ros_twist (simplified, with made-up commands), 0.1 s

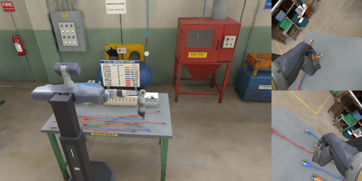R 269 -578 77, 0 -3 -100, -100 0 0, 9, tips 18 30 106, 18 64 108, 6 43 74, -10 40 66, -21 39 59. L 365 293 49, 3 0 -100, 83 -56 3, 0, tips 18 -36 105, 18 -58 107, 7 -45 63, -10 -43 56, -22 -42 51. Base. Camera -1166 -681 1232, 85 10 -51, 10 -99 -3

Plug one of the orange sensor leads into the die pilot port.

right_twist: {linear: {x: 0.000, y: 0.000, z: 0.000}, angular: {x: 0.00, y: 0.00, z: 0.00}}
right_gripper: {position: 0.008}
right_thumb: {thumb_x: 0.000, thumb_y: 0.000, thumb_z: 0.000}
right_index: {index_x: 0.000, index_y: 0.000, index_z: 0.000}
right_middle: {middle_x: 0.000, middle_y: 0.000, middle_z: 0.000}
right_ring: {ring_x: 0.000, ring_y: 0.000, ring_z: 0.000}
right_little: {little_x: 0.000, little_y: 0.000, little_z: 0.000}
left_twist: {linear: {x: 0.043, y: -0.036, z: 0.008}, angular: {x: 0.00, y: -0.04, z: -0.73}}
left_gripper: {position: 0.000}
left_thumb: {thumb_x: 0.000, thumb_y: 0.000, thumb_z: 0.000}
left_index: {index_x: 0.000, index_y: 0.000, index_z: 0.000}
left_middle: {middle_x: 0.000, middle_y: 0.000, middle_z: 0.000}
left_ring: {ring_x: 0.000, ring_y: 0.000, ring_z: 0.000}
left_little: {little_x: 0.000, little_y: 0.000, little_z: 0.000}
cmd_vel: {linear: {x: 0.000, y: 0.000}, angular: {z: 0.00}}
